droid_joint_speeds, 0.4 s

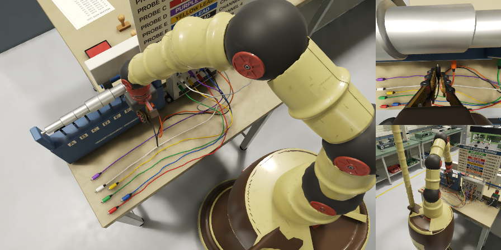R joints -22 17 36 89 -1 35 22, 561 217 125, 4 1 -100, 1 -100 -1, 12. Torso joints 258. Camera 146 345 986, 32 -25 -92, -58 -81 2

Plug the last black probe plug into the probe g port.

[0.00, 0.03, -0.01, -0.04, -0.04, 0.02, 0.02, 1.00, 0.000]
